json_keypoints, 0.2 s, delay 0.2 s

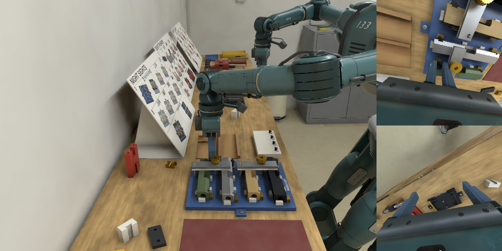R 391 -330 123, 0 0 -100, 15 99 0, 110. L 519 266 57, -1 10 -100, -14 99 10, 14. Base. Camera 387 1065 510, 22 -89 -41, -98 -21 -6
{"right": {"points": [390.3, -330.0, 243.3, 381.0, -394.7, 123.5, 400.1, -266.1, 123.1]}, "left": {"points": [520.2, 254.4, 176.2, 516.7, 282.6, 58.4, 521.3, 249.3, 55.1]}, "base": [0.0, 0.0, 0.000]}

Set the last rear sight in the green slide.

{"right": {"points": [390.5, -329.9, 243.2, 381.1, -394.7, 123.4, 400.2, -266.1, 122.9]}, "left": {"points": [522.3, 256.2, 175.8, 520.0, 273.7, 56.7, 522.5, 254.0, 55.4]}, "base": [0.0, 0.2, 0.000]}
